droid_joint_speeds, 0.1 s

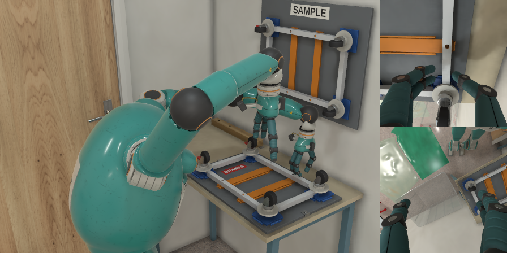R joints -4 140 51 101 139 -95 -46, 366 -243 1191, 0 0 -100, 0 100 0, 126, tips 0 -75 146, 12 74 147, -12 74 147. L joints 105 37 -89 51 -77 81 60, 628 140 885, -3 0 -100, 91 41 -3, 31, tips 0 25 145, 12 -24 147, -12 -24 147. Torso joints 445. Base. Camera 54 -1304 1691, 9 92 -38, 99 -11 -3

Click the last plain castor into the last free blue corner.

[0.00, 0.00, 0.00, 0.00, 0.00, 0.00, 0.00, 0.00, 0.000, 0.000, 0.000, 0.000, 0.000, 0.000, 0.000, 0.000, 0.000, -0.09, -0.06, -0.01, -0.09, -0.03, -0.07, -0.06, 0.75, 0.000, 0.000, 0.000, 0.000, 0.000, 0.000, 0.000, 0.000, 0.000, 0.000, 0.000, 0.000, 0.00]
